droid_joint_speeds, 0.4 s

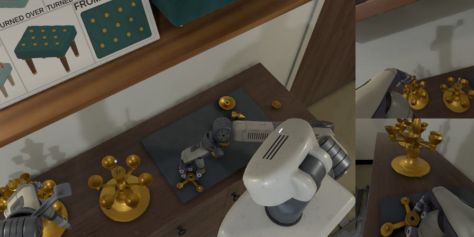R joints 19 44 -45 108 70 -53 -1, 409 -93 24, -31 31 -90, 71 70 -1, 13, tips 15 26 124, 15 64 125, 6 44 71, -10 40 63, -21 39 57. L joints 85 84 -34 113 105 -96 41, 400 361 521, 0 -34 -94, -100 0 0, 96, tips 15 12 123, 21 -106 124, 4 -106 125, -13 -107 122, -28 -104 102. Torso joints 749. Base. Camera -28 391 1351, 41 -39 -83, -68 -73 1

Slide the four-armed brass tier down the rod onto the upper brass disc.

[0.29, -0.07, 0.04, 0.11, 0.02, -0.29, 0.28, 1.00, 0.001, -0.002, 0.002, 0.000, 0.003, 0.002, 0.000, 0.000, -0.006, 0.000, 0.000, -0.009, -0.001, 0.002, -0.008, 0.00, 0.00, 0.00, 0.00, 0.00, 0.00, 0.00, 0.00, 0.000, 0.000, 0.000, 0.000, 0.000, 0.000, 0.000, 0.000, 0.000, 0.000, 0.000, 0.000, 0.000, 0.000, 0.000, 0.000, 0.000, 0.000, 0.000]
